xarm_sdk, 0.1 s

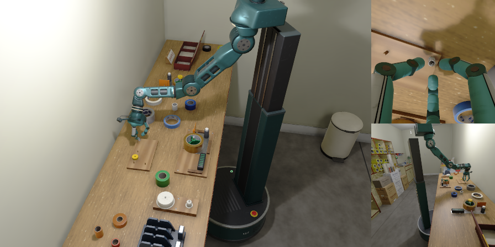R 593 -72 55, 0 0 -100, -57 -82 0, 27, tips 0 -25 152, 18 10 152, -18 10 152. Base. Camera 739 1264 1290, -22 -72 -66, -96 29 1
arm.set_servo_cartesian([592.8, -71.6, 55.4, 179.8, -0.2, -35.0])
arm.set_gripper_position(158)
arm.move_thumb(0.0, -24.9, 151.9)
arm.move_index(17.9, 10.3, 151.5)
arm.move_middle(-17.7, 10.2, 151.7)
base.move(0.0, 0.0, 0.0)

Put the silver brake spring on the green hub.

arm.set_servo_cartesian([593.7, -68.8, 35.3, 179.8, -0.2, -35.0])
arm.set_gripper_position(132)
arm.move_thumb(0.0, -22.9, 153.0)
arm.move_index(19.9, 11.3, 152.5)
arm.move_middle(-19.7, 11.2, 152.7)
base.move(-0.1, 0.0, 0.0)
